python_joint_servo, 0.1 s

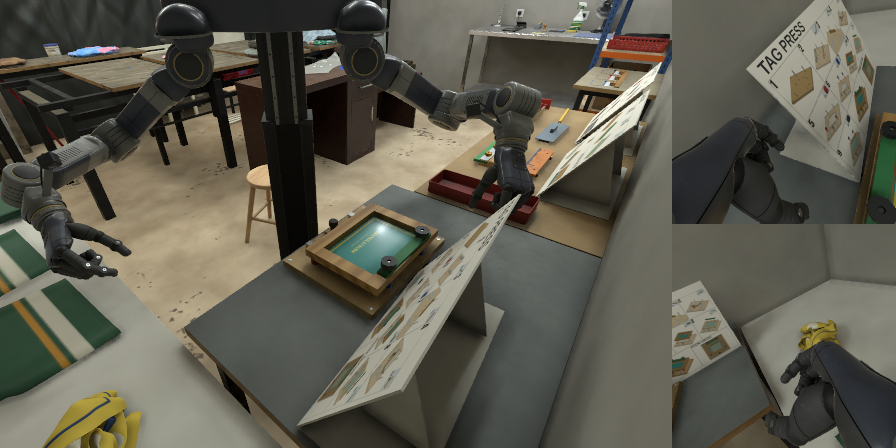R joints 81 53 -76 78 108 -62 -3, 511 -301 141, 0 82 -57, 100 0 0, 25, tips 15 19 124, 15 74 125, 7 44 74, -10 40 66, -22 39 60. L joints 90 61 -70 92 80 -72 1, 460 416 163, 1 -33 -94, -100 -5 0, 48, tips 15 -4 124, 15 -89 126, 6 -44 74, -10 -40 66, -21 -39 59. Torso joints 621. Base. Camera 1029 70 561, -82 6 -58, 8 100 -1
right.servo_j([1.413, 0.927, -1.330, 1.356, 1.885, -1.086, -0.051])
right.gripper.move(0.025)
right.move_thumb(0.015, 0.019, 0.124)
right.move_index(0.015, 0.074, 0.125)
right.move_middle(0.007, 0.044, 0.074)
right.move_ring(-0.010, 0.040, 0.066)
right.move_little(-0.022, 0.039, 0.060)
left.servo_j([1.578, 1.065, -1.225, 1.609, 1.393, -1.258, 0.023])
left.gripper.move(0.048)
left.move_thumb(0.015, -0.004, 0.124)
left.move_index(0.015, -0.089, 0.126)
left.move_middle(0.006, -0.044, 0.074)
left.move_ring(-0.010, -0.040, 0.066)
left.move_little(-0.021, -0.039, 0.059)
torso.move(0.621)
base.move(0.000, 0.000, 0.000)

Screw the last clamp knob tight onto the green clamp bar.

right.move_little(-0.021, 0.039, 0.060)
left.servo_j([1.563, 1.071, -1.188, 1.550, 1.406, -1.250, 0.066])
left.gripper.move(0.047)
left.move_index(0.016, -0.090, 0.126)
